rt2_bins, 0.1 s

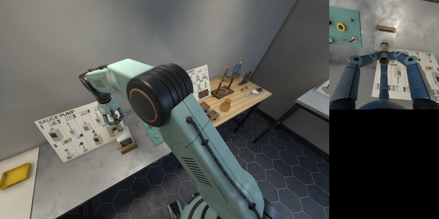R 499 314 282, -1 -3 -100, 18 98 -3, 19, tips 0 -17 146, 15 9 146, -15 8 146. Base. Camera 47 186 795, 64 -21 -74, -31 -95 0

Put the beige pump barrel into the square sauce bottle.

0 128 128 125 128 128 128 248 128 128 128 128 128 128 128 128 128 128 128 128
